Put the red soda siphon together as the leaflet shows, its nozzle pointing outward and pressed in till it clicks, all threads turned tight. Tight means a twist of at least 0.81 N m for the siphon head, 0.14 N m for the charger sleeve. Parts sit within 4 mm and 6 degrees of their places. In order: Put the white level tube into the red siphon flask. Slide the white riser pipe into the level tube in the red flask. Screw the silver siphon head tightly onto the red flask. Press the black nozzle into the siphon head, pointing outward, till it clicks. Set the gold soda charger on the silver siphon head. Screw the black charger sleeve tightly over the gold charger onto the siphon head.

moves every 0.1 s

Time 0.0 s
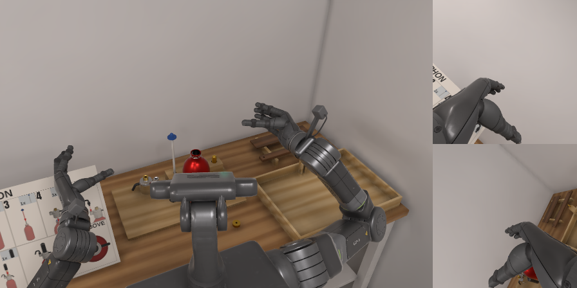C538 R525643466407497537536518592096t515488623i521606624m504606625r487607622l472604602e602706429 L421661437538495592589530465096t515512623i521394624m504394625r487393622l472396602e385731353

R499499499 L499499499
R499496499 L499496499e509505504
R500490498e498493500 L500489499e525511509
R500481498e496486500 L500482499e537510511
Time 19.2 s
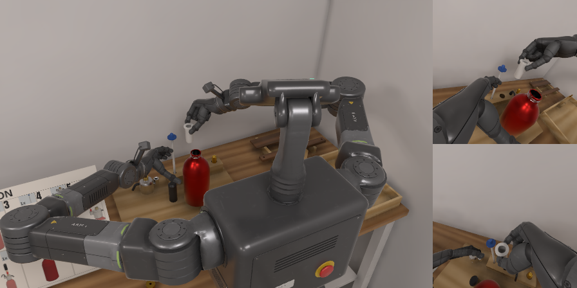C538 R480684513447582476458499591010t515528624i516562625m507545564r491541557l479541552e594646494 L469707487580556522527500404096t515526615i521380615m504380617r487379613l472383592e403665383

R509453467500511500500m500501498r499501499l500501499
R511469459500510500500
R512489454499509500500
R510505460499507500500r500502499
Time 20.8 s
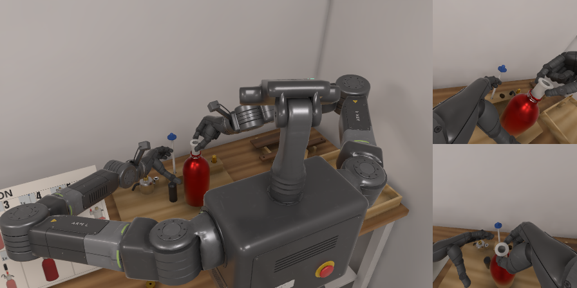C538 R486687492443581485474499596011t516528624i516563625m507545562r490543556l478542551e597644493 L469707487580556523527500404096t515526615i521380615m504380617r487379613l472383592e403664384

R501520498e500513502
R501512498e499507501
hold
hold
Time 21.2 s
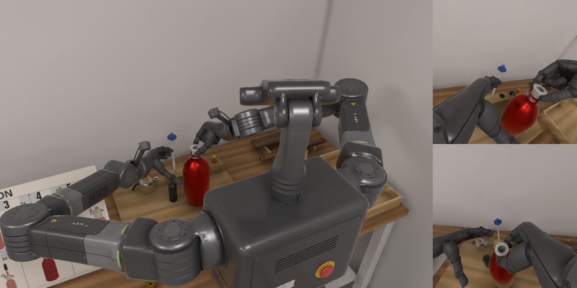C538 R486693492442581486474499596011t516528624i516563625m507545562r490543556l478542551e597647494 L469707487580556523527500404096t515526615i521380615m504380617r487379613l472383592e403664384

hold
R501499499500500500500
hold
hold
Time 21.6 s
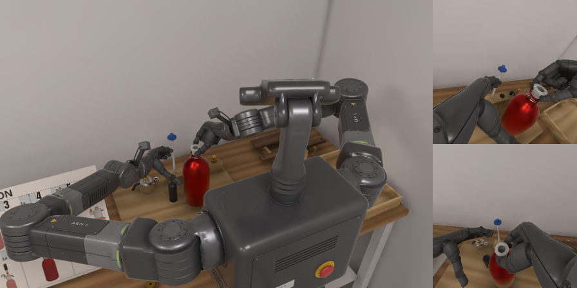C538 R486693492442581486474498596011t516528624i516562625m507545562r490543556l478542551e597647494 L469707487580556523527500404096t515526615i521380615m504380617r487379613l472383592e403664384

hold
R501499499
hold
hold
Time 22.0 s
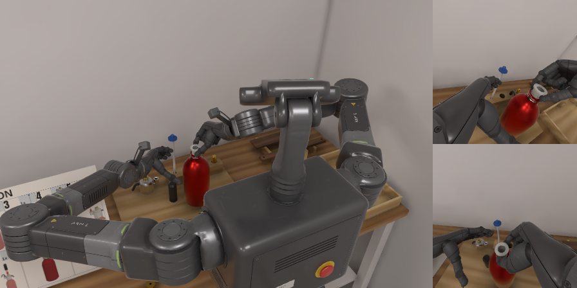C538 R486692492443581486474499596011t516528624i516563625m507545562r490543556l478542551e597647494 L469707487580556523527500404096t515526615i521380615m504380617r487379613l472383592e403664384

hold
Ri501489497
Rt500505499i500495499
Rt500499500i501500500
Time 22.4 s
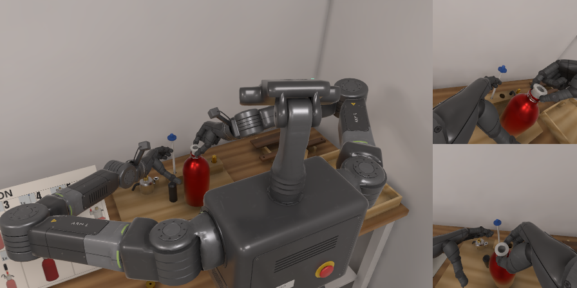C538 R486692492443581486474499596011t516528625i515563626m507545562r490543556l478542551e597647494 L469707487580556523527500404096t515526615i521380615m504380617r487379613l472383592e403664384

Ri500501500
Rt500498500i500501500
Rt500498500i500502500
Rt500497500i500503500
